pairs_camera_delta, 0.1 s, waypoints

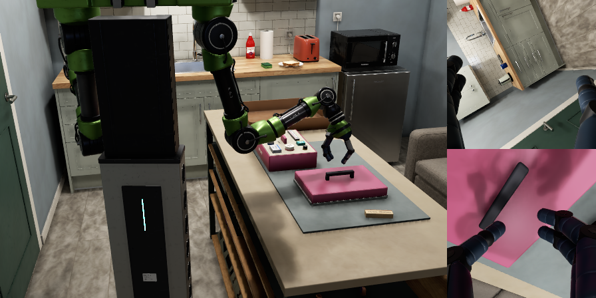R 431 35 1756, 1 92 40, -78 -24 57, 37, tips 0 -28 145, 12 26 147, -12 27 147. L -570 -249 2019, 15 8 98, -45 89 0, 126, tips 0 75 145, 12 -74 147, -12 -74 147. Base. Camera 827, -2 -93 -38

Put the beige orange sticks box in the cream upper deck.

R: position x=+40 y=+33 z=-84 rotation rx=-0.4 ry=+20.7 rz=+8.5 grip=-1 thumb thumb_x=+0 thumb_y=+1 thumb_z=+0 index index_x=+0 index_y=+0 index_z=+0 middle middle_x=+0 middle_y=+0 middle_z=+0 | L: position x=+0 y=+0 z=+0 rotation rx=-0.4 ry=-0.3 rz=-0.3 | base forward=+0 left=+0 turn_left=+0.0
